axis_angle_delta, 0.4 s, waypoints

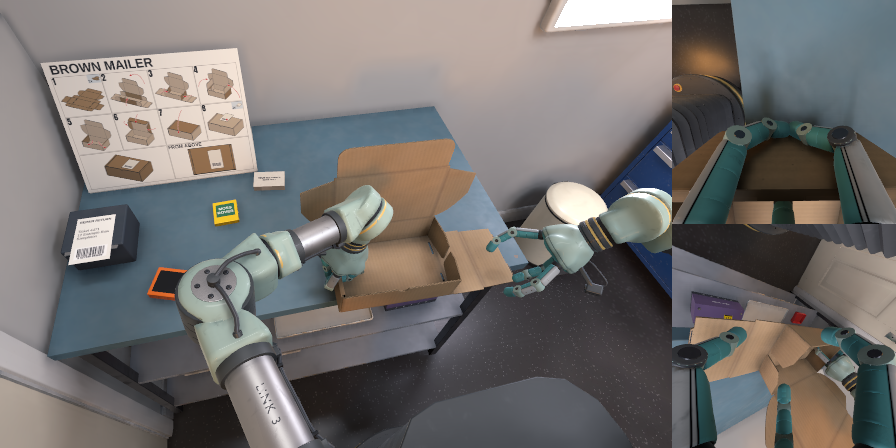R 431 -188 894, 9 66 -74, 4 74 67, 94, tips 0 -55 147, 47 28 147, -47 27 147. L 526 148 811, 2 19 -98, 88 47 11, 6, tips 0 13 144, 7 3 141, -9 -7 139. Base. Camera 157 259 1544, 57 -16 -81, -22 -97 4

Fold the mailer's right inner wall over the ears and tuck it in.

right position: -4.7 -7.1 -8.0; rotation: 0.92 -0.25 -0.31 17.5; gripper: 9.4; thumb: 0.0 0.0 0.0; index: 0.0 0.0 0.0; middle: 0.0 0.0 0.0
left position: -0.2 0.2 -1.0; rotation: 0.92 0.39 0.00 1.9; gripper: 0.3; thumb: 0.0 -1.7 -1.0; index: -2.0 0.4 -1.3; middle: 1.7 1.1 -0.9
base: 0.0 0.0 0.0
